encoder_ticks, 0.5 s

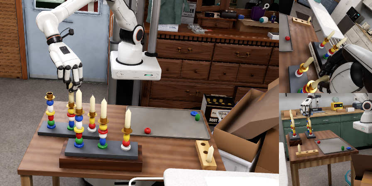R joints 41 35 74 18 82 -119, 638 -315 239, 3 0 -100, 77 64 3, 11, tips 22 50 177, 34 81 177, 8 83 178, -15 61 79, -31 60 72. Torso joints 536. Camera 1935 -219 874, -88 14 -45, 12 99 8
2514,2446,2889,2249,2975,696,11,22,50,177,34,81,177,8,83,178,-15,61,79,-31,60,72,536

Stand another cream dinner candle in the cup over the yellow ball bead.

2516,2449,2897,2258,2964,690,0,22,61,174,33,78,176,8,76,175,-15,61,79,-30,60,72,536
